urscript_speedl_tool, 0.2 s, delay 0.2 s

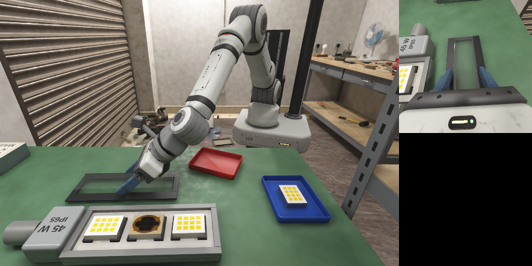R -190 337 412, -75 67 -1, -2 0 100, 66. Base. Camera 362, 0 44 90, 100 1 0

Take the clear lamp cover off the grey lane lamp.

speedl(in_tool([0.033, 0.001, -0.029, 0.00, 0.00, 0.00]), a=5)
rq_move(94)
set_base([0.000, 0.000, 0.00])
